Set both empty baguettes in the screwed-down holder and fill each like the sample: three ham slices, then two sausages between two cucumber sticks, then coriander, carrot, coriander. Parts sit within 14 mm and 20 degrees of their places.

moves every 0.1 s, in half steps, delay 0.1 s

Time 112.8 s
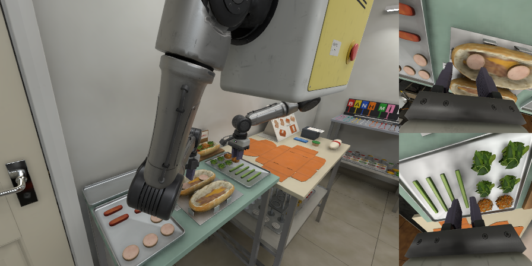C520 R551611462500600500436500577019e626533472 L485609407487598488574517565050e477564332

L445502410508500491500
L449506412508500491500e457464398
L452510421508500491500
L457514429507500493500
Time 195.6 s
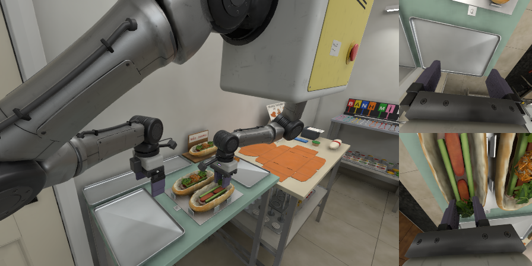C520 R526613408500600500434500575029e598560445 L463589371500600500567500425094e436530295

R499518502
R500508500500500500507
hold
hold
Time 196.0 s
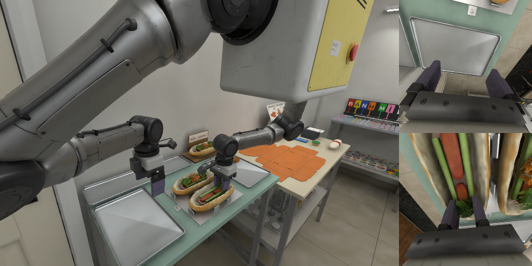C520 R525616408500600500434500575029e598560445 L463589371500600500567500425094e436530295

hold
hold
hold
R500496500
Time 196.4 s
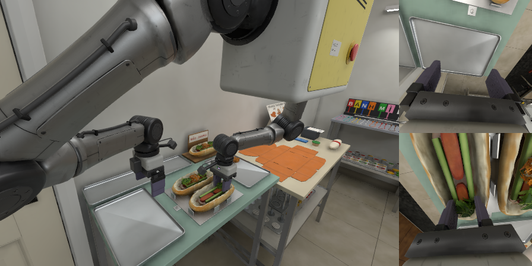C520 R525616408500600500434500575036e598560445 L463589371500600500567500425094e436530295

R501476503
R504456512502500501505
R516460543
R530478577500500500500e537466558
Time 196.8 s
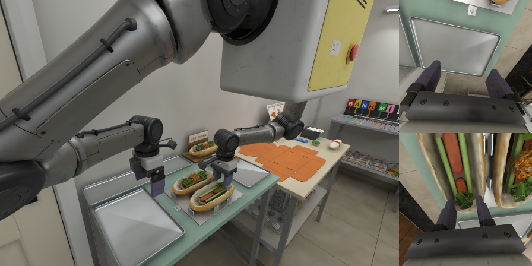C520 R527609412500600500434500575041e600559448 L463589371500600500567500425094e436530295

R538490599
R540496602
R540500600
R541502598
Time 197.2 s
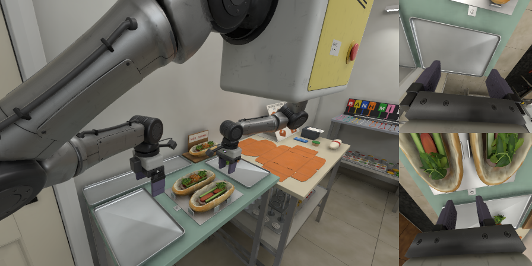C520 R534608430500600500434500575041e608551458 L463589371500600500567500425094e436530295

R538500599
R537500596
R535500592
R535500588
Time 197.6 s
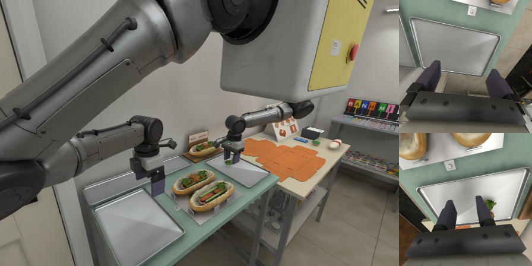C520 R542608451500600500434500575041e618541468 L463589371500600500567500425094e436530295

R535504588
R535506585
R532510578
R527512571
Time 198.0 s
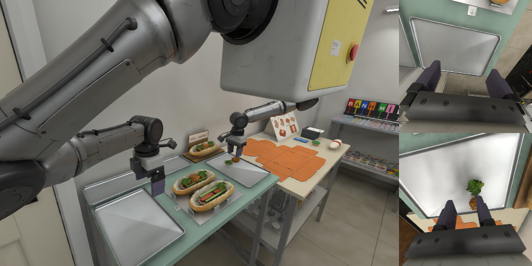C520 R549609469500600500434500575041e624532474 L463589371500600500567500425094e436530295

R521512558
R516510543
R510506522
hold
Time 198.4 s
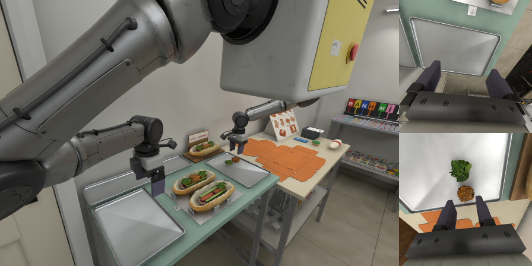C520 R553611481500600500434500575041e626529476 L463589371500600500567500425094e436530295

hold
hold
R503528499
R506554499
R504558498500498500500
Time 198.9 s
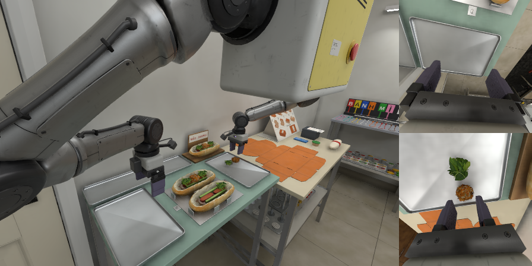C520 R554613481500600500434500575041e626529476 L463589371500600500567500425094e436530295

R502548501
R501532503
R500518500
R501508498
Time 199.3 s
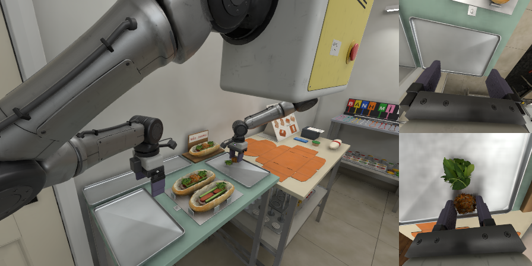C520 R554624481500600500433500574041e623534473 L463589371500600500567500425094e436530295

hold
R500500500
R500500500500500500497
hold
hold
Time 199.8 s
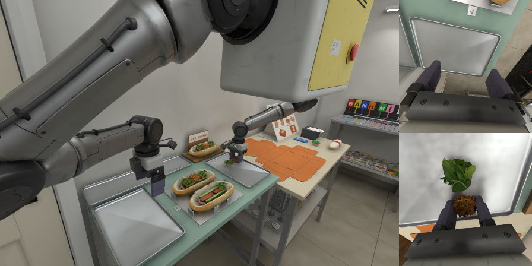C520 R554625481500600500433500574041e623534473 L463589371500600500567500425094e436530295

R500500500500500500497
R500500500500500500497
hold
R500498500500500500497
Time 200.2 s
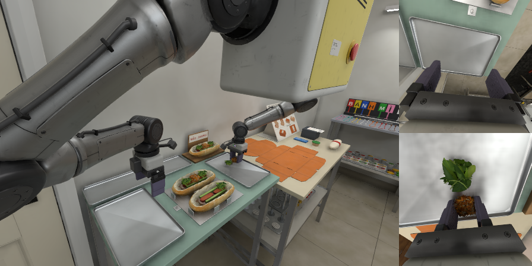C520 R555625481500600500433500574035e623534473 L463589371500600500567500425094e436530295

hold
R500500500500500500497
hold
R500500500500500500497
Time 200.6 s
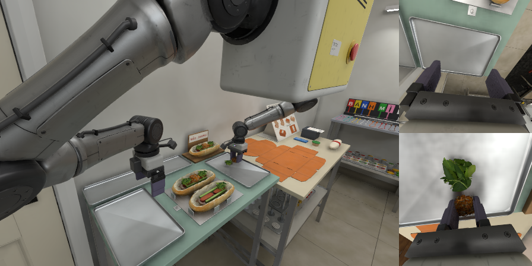C520 R555624481500600500433500574031e623534473 L463589371500600500567500425094e436530295

hold
R500496500500500500497
R500476500500500500497
R497452498
R490432482500500500497
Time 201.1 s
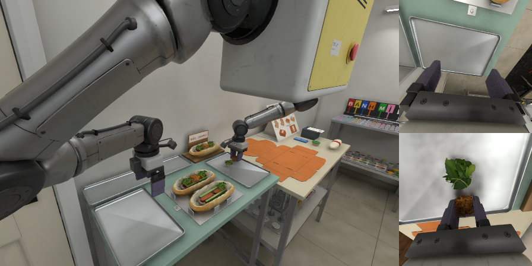C520 R554619481500600500433500574031e625532474 L463589371500600500567500425094e436530295

R479428459
R468448431
R459474414
R456494404
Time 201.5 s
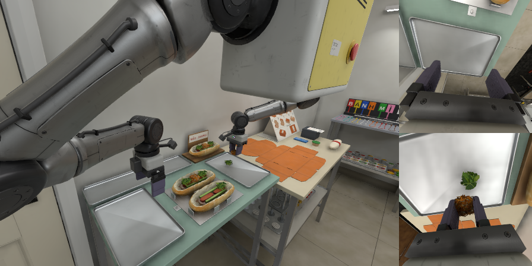C520 R549608470500600500433500574030e626531475 L463589371500600500567500425094e436530295

R454500403
R454502403
R454502403
R456502404
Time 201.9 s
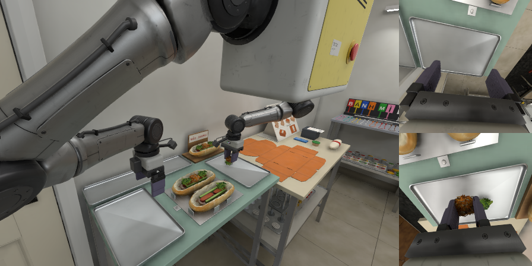C520 R539608447500600500433500574030e616543467 L463589371500600500567500425094e436530295

R456502404
R456502404
R456502404
R456502404
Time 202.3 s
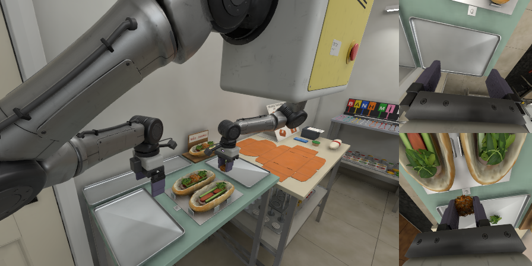C520 R529609427500600500433500574030e605553457 L463589371500600500567500425094e436530295

R455502406
R457500410
R461500415
R468500431
